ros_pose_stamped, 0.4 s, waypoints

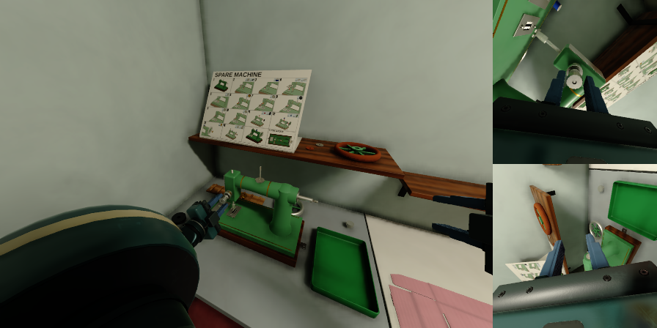R 475 -32 1155, 72 48 -50, -41 -29 -86, 37. L 359 444 971, 94 33 -1, -14 44 88, 31. Base. Head 44 27. Camera 95 64 1357, 64 62 -46, 70 -72 0
right_pose: {position: {x: 0.4754, y: -0.0325, z: 1.1546}, orientation: {x: -0.768, y: 0.404, z: -0.238, w: 0.437}}
right_gripper: {position: 0.0366}
left_pose: {position: {x: 0.3587, y: 0.4437, z: 0.9707}, orientation: {x: 0.261, y: 0.663, z: 0.458, w: 0.532}}
left_gripper: {position: 0.0314}
base: {forward: 0.0000, left: 0.0000, turn_left: 0.000}
head: {pan: 0.772, tilt: 0.480}

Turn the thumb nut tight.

right_pose: {position: {x: 0.4753, y: -0.0323, z: 1.1541}, orientation: {x: -0.768, y: 0.404, z: -0.238, w: 0.437}}
left_pose: {position: {x: 0.3586, y: 0.4447, z: 0.9710}, orientation: {x: -0.057, y: 0.708, z: 0.178, w: 0.681}}
base: {forward: -0.0001, left: 0.0001, turn_left: 0.000}
head: {pan: 0.771, tilt: 0.480}
